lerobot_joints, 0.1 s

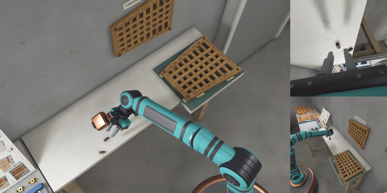R joints -5 11 98 42 70 -95, 761 204 52, 5 64 -77, -100 8 0, 28. Camera 268 433 1419, 33 -32 -89, -70 -71 -1
{"j1.pos": -5.1, "j2.pos": 10.6, "j3.pos": 97.6, "j4.pos": 42.3, "j5.pos": 70.0, "j6.pos": -95.0, "grip.pos": 25}

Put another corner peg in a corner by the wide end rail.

{"j1.pos": -5.5, "j2.pos": 10.9, "j3.pos": 97.8, "j4.pos": 42.4, "j5.pos": 69.4, "j6.pos": -95.0, "grip.pos": 25}
